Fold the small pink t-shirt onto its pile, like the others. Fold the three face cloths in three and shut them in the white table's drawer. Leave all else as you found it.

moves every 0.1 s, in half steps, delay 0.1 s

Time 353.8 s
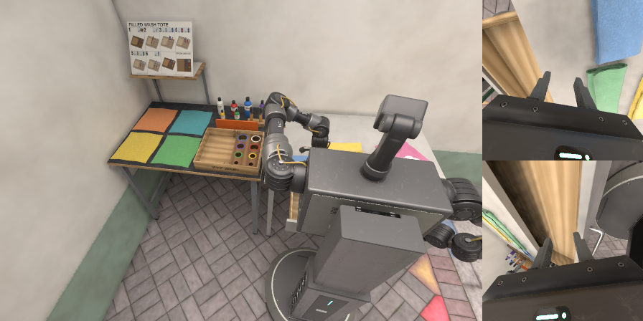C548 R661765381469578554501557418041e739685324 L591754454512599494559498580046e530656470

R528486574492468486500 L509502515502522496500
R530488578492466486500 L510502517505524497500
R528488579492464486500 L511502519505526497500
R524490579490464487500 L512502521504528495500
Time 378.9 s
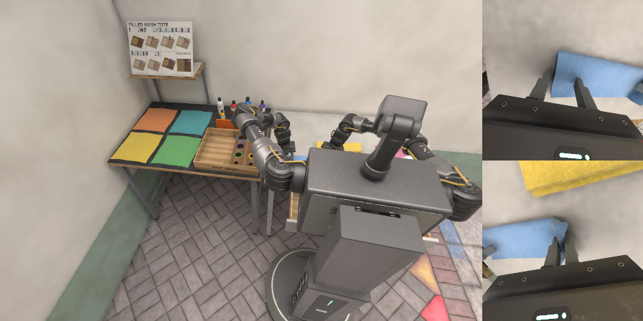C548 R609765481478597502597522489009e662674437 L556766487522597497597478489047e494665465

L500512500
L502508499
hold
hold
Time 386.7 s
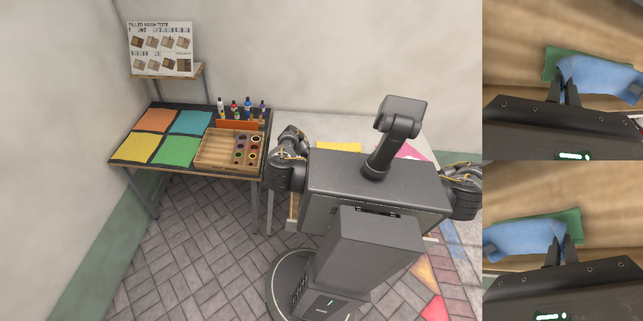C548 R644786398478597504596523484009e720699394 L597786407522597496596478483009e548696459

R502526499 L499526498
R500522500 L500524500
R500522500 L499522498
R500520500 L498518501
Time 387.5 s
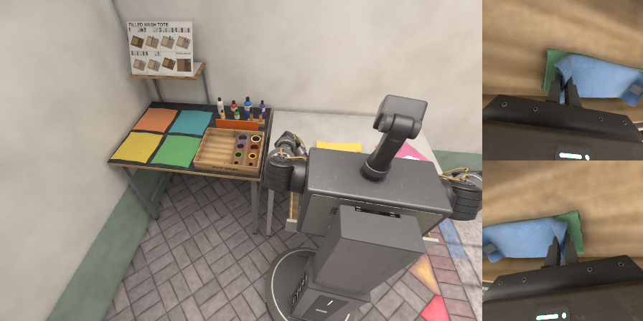C548 R644794398478597504596523484009e719704391 L597794406522597496596477484009e546702456

hold
R504500500499502498510 L496498500501502502510
R506498499500502496519 L494498501500502504519
R509498499499500494500 L492498502501500506500
R511498498499500494529 L489498502501500506510
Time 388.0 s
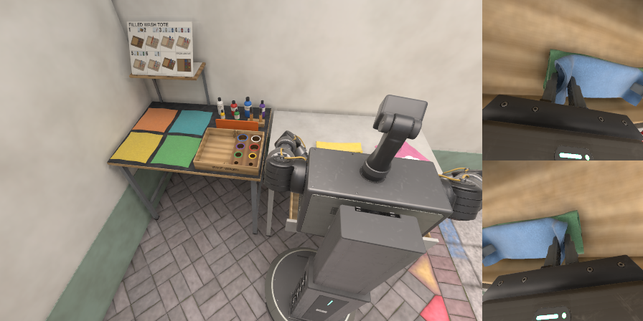C548 R645793398479598504596521483009e719703392 L596793407520598496596479483028e547701457

R512498497498500492500 L487498501502500508500
R514498496498500492540 L487498501502500508512
R512498497499500491500 L488498503501500509500
R512498497499502491532 L486500504501500509506
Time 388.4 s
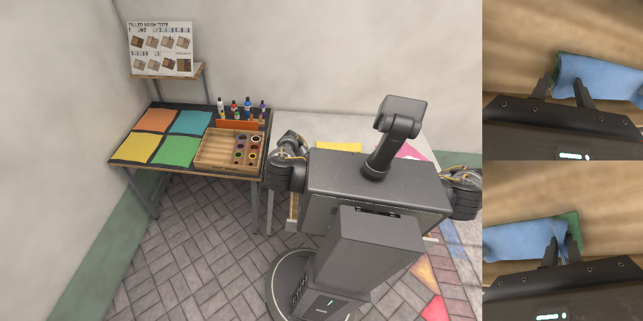C548 R648793397484599502597516483031e718702394 L593793407515599498597484483050e549700456

R511498498499500491500 L489498502502500508500
R509496499499500494500 L491496501501500506500
R505492497 L496492500
R503488498 L497488502
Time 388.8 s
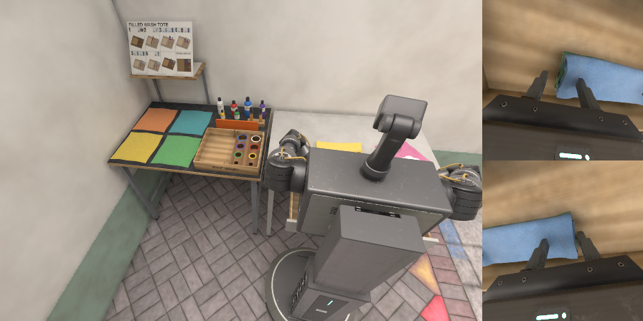C548 R650792397489599502598511483056e716701397 L591792407510599498598489483056e552699456

R502484499 L497482499
R500478500 L497478499
R498468501 L500470500
R500462500 L500462500499500498500e512466509
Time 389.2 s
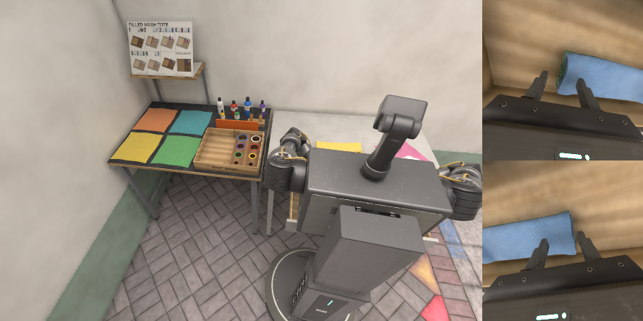C548 R650788397489599502598511483056e717699398 L590788408510599498598490483056e553696458

R500462500499500503500 L502462499
R500470500 L500470500501500497500
R500482500 L500482500
hold
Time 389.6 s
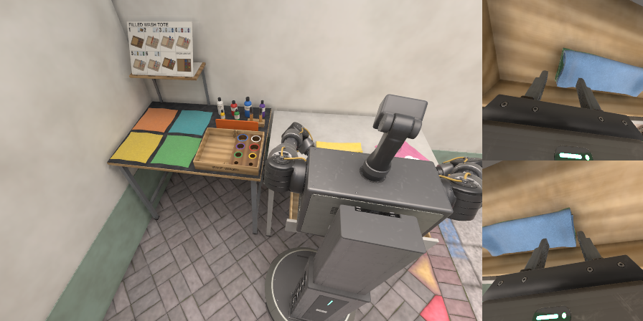C548 R650781397488599502598512483056e718695400 L591781408512599498598488483056e554690459

hold
hold
R500490504 L501488502
R500474512501500502497 L502474508499500498497
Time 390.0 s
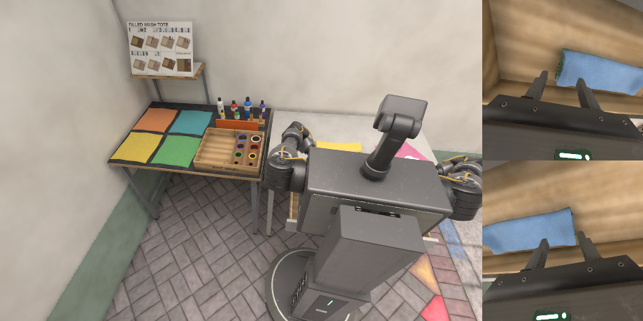C548 R650781397488599502598512483056e717694401 L590781408512599498598488483056e554689460

R501456521501498502500e503458521 L503456517
R499444526501498502495e501446530 L505444525499498498500
R499436533499498503500 L507436531499498498500
R499438538499498503500 L507436535499498498497
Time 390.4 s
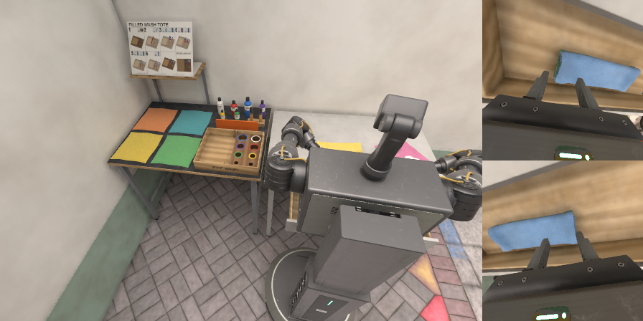C548 R650771402487599503598514484051e718684406 L591771411513599498598486484053e553679463

R501446541499498503500 L508446537501498497500
R500460542 L509460539
R499474549501500502500 L509476546499500498500
R499484557502498503497 L510488552498500497500
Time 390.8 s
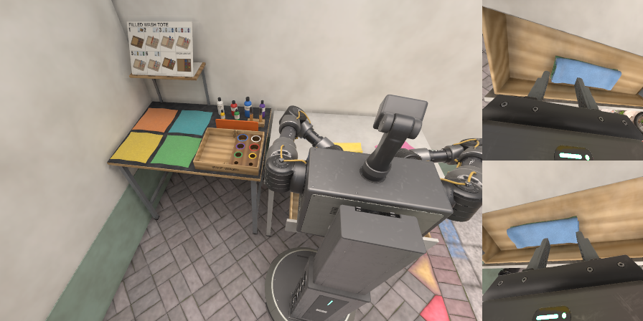C548 R650761410485599502598515485051e719675408 L593761420515599498598485484050e547670467

R501490567 L512496563
R500492574 L513496572501498497500
R500492586502500503500 L514496582501498497500e458484509
R500492593 L515496591501498497497e465480507
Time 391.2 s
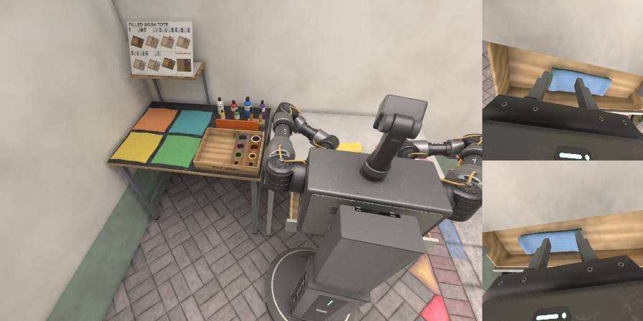C548 R650759424483599503598517486048e718672410 L596760433517599498597483485050e538667469

R502494601504500502500 L517496599501498497497
R501494607e470482532 L518494604
R501494611504500502500 L517496606502500496500
R500492614505498501500 L519496610
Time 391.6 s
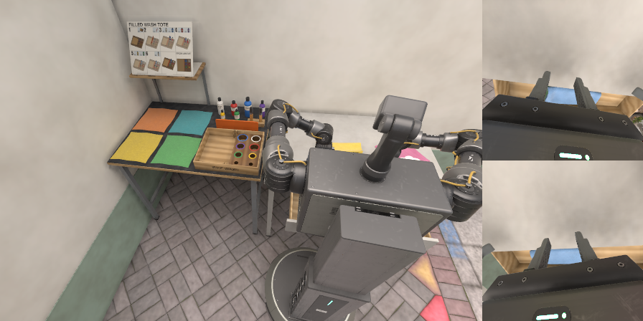C548 R650758446481598504597519486048e712669416 L599759454518598498597482486047e533664470

R502496608 L518498608501498497500
R501496611503500501500 L520496607501498497500
R502496608504500502500 L519498605
R501494607505500501497 L517498602503500498500
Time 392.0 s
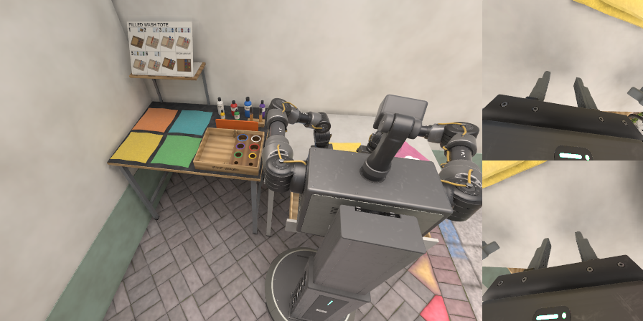C548 R650757470480598506597521487048e701668424 L603758477520598498597480487047e535664470

R502496601 L516496597503498498500
R502498592504500500497 L517496590
R501498583 L514498582502500496500
R500498574503500501500 L514500573
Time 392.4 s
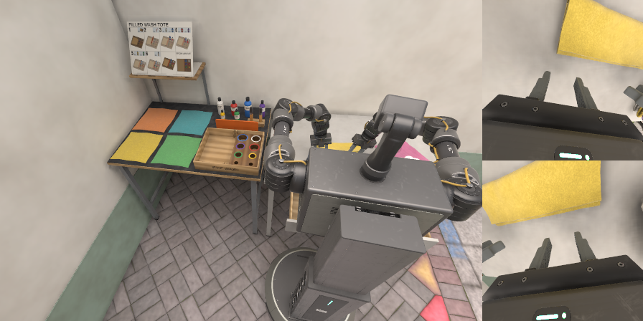C548 R650756490479597508597522488045e685667432 L606758497521598499597479487047e544664468

R500500563 L509500562502498499500
R500500551 L509500550
R501500537 L505500536
R501498525 L504500523
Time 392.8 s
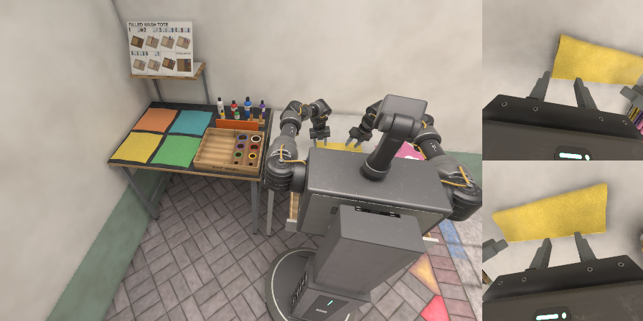C548 R650756503478597508597523488045e667669437 L608758509523597500597478487047e555667465

R502500511502500499500 L502498511
L501498502502500499500
hold
hold
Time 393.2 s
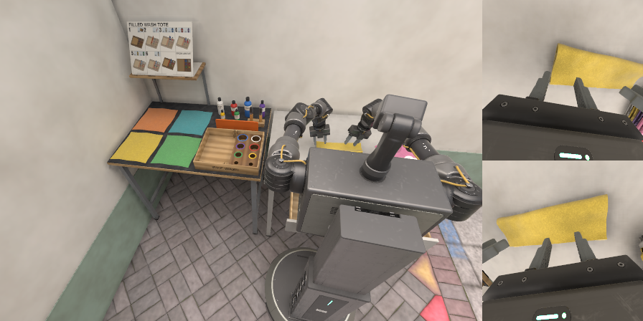C548 R651756505478597509597522489045e664670438 L609758511523597500597477487047e556667464

hold
hold
L503504501
L505510504
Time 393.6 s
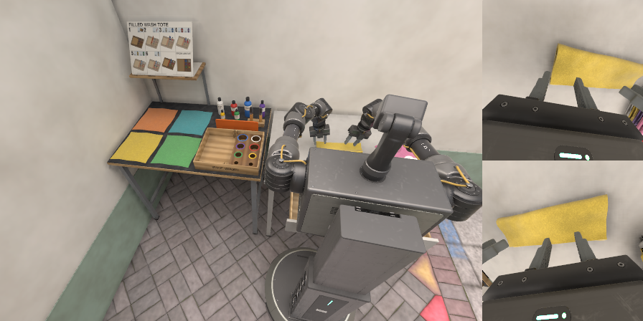C548 R651756505479597509597522489045e664670438 L609758511523597501597477487047e556668464

L506520506
L505524509
L504526507
L503522505
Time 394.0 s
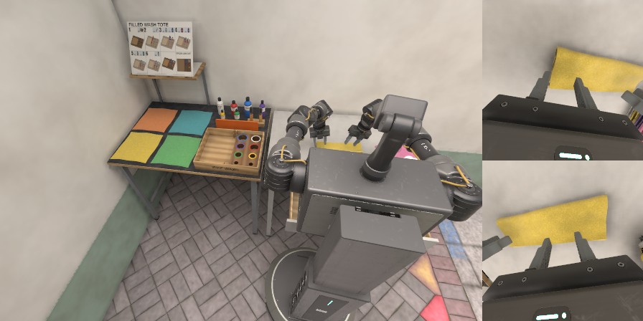C548 R651756505479597509597522489045e664670438 L610762513523597500597477487047e562673461

L501520502
L501518502
L500518500
L500516500
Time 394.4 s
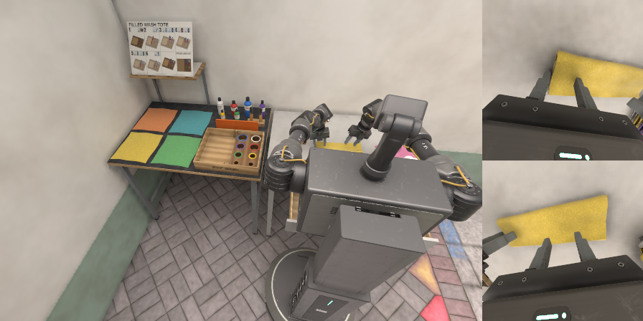C548 R651756505479597509597522489045e664670438 L610766513523597500597477487047e565677459

L500512500
L500508500
hold
hold
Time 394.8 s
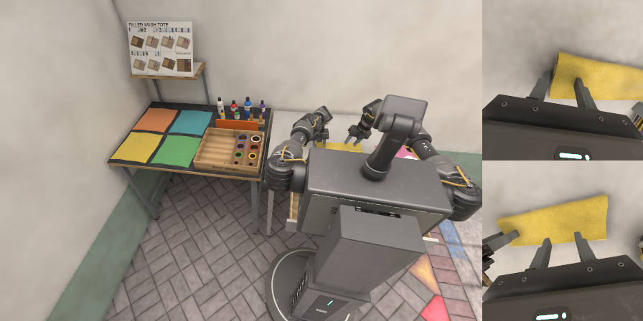C548 R651756504479597509597522489045e664670438 L610768513523597501597477487047e566678458

hold
L504504500500500500493
L506504499500500500487
L511504498
L509502499500500500490
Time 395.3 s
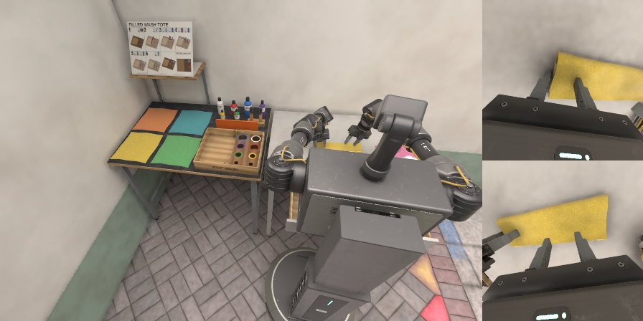C548 R650756505479597509597522489045e664670438 L611768513523597501597478487034e567679457

L509500499
L506500499500500500493
L508500498
L508500498500500500493
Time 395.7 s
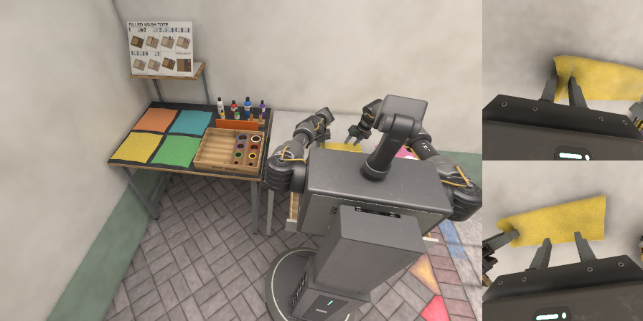C548 R651756505479597509597522489045e664670438 L612768513522597501597478487022e569680456

L509500499
L506500499
hold
hold
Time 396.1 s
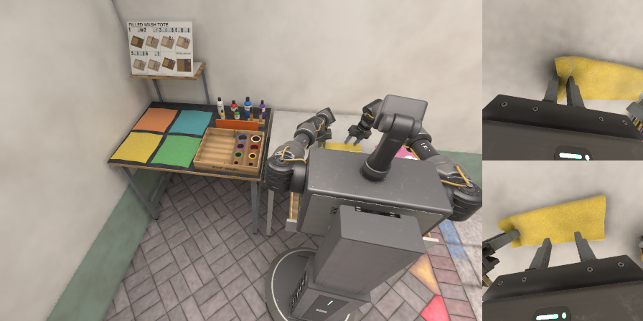C548 R651756505479597509597522489045e664670438 L614767513523597500597478487016e570680455

L502502499
L502502499500500500492
L502502499500500500492
L500502500500500500492
L500502500500500500494
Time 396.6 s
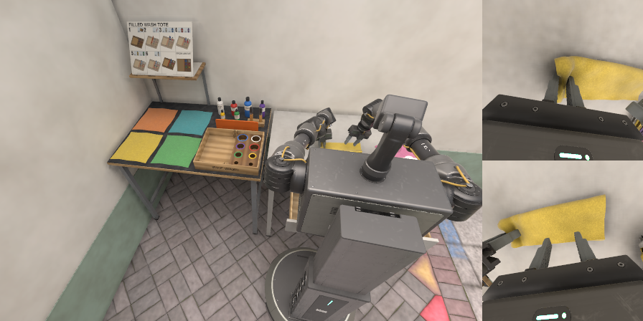C548 R651756505479597509597522489045e664670438 L614767513523597501597478487011e571680455

L500504500500500500494
L500504500500500500494
hold
hold
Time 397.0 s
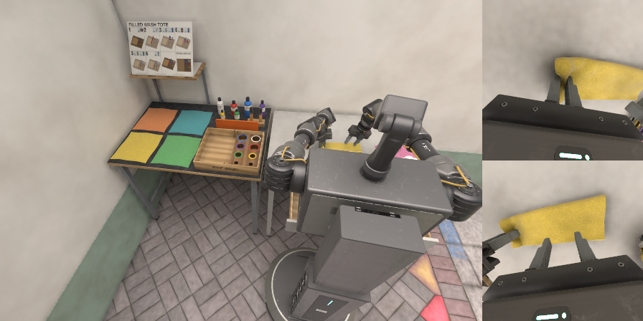C548 R651756504479597509597522489045e664670438 L614767513523597501597477487010e570680455

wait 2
L497500499
L496496500
L491494501
L488494500
